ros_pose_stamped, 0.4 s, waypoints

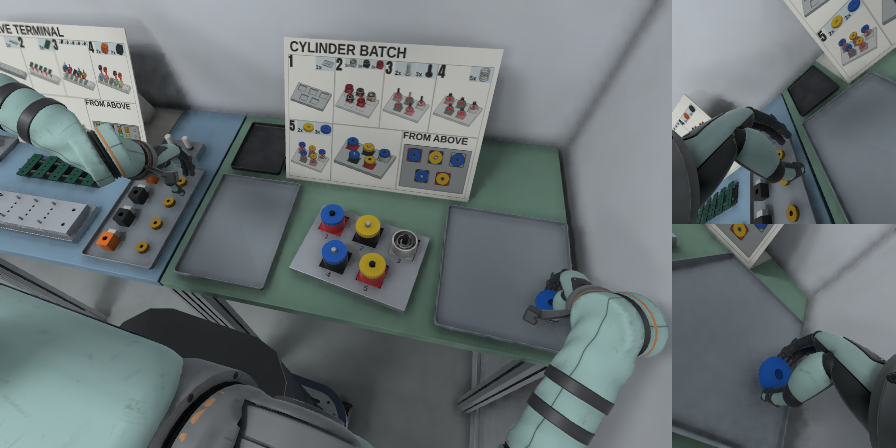R 397 -531 35, 0 0 -100, 100 -10 0, 40, tips 13 12 105, 21 65 105, 5 65 105. L 404 180 131, 0 0 -100, -96 -27 0, 36, tips 13 -15 104, 20 -64 105, 6 -64 105. Base. Camera 74 -296 661, 50 24 -83, 32 -94 -8
right_pose: {position: {x: 0.3968, y: -0.5312, z: 0.0346}, orientation: {x: 0.741, y: 0.672, z: 0.001, w: 0.000}}
right_gripper: {position: 0.0402}
right_thumb: {thumb_x: 0.0132, thumb_y: 0.0120, thumb_z: 0.1046}
right_index: {index_x: 0.0209, index_y: 0.0648, index_z: 0.1054}
right_middle: {middle_x: 0.0047, middle_y: 0.0648, middle_z: 0.1047}
left_pose: {position: {x: 0.4035, y: 0.1795, z: 0.1309}, orientation: {x: -0.797, y: 0.604, z: -0.001, w: 0.001}}
left_gripper: {position: 0.0362}
left_thumb: {thumb_x: 0.0127, thumb_y: -0.0150, thumb_z: 0.1042}
left_index: {index_x: 0.0199, index_y: -0.0638, index_z: 0.1051}
left_middle: {middle_x: 0.0058, middle_y: -0.0638, middle_z: 0.1051}
base: {forward: 0.0000, left: 0.0000, turn_left: 0.000}

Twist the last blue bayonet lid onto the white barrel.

right_pose: {position: {x: 0.4088, y: -0.4627, z: 0.0845}, orientation: {x: 0.700, y: 0.714, z: 0.000, w: 0.001}}
right_gripper: {position: 0.0253}
right_thumb: {thumb_x: 0.0154, thumb_y: 0.0442, thumb_z: 0.0952}
right_index: {index_x: 0.0183, index_y: 0.0455, index_z: 0.1011}
right_middle: {middle_x: 0.0050, middle_y: 0.0475, middle_z: 0.1002}
left_pose: {position: {x: 0.4034, y: 0.1797, z: 0.1309}, orientation: {x: -0.797, y: 0.604, z: -0.002, w: 0.001}}
left_gripper: {position: 0.0364}
left_thumb: {thumb_x: 0.0128, thumb_y: -0.0147, thumb_z: 0.1042}
left_index: {index_x: 0.0198, index_y: -0.0633, index_z: 0.1050}
left_middle: {middle_x: 0.0058, middle_y: -0.0639, middle_z: 0.1051}
base: {forward: 0.0001, left: 0.0000, turn_left: 0.000}
